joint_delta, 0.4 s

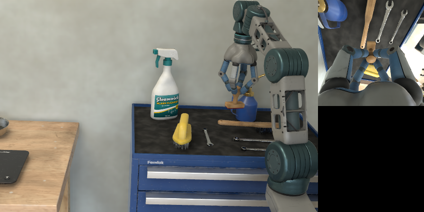R joints 93 -18 14 62 2 104 -138, 140 -521 179, 1 0 -100, 50 86 1, 24, tips 0 -22 155, 22 0 155, 0 21 155, -21 0 155. Torso joints 538. Camera 517 993 666, -7 -94 -35, -100 5 6

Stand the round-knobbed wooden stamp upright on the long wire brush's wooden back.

R556561545470498487495485t500519490i471500482m500470482r530500482
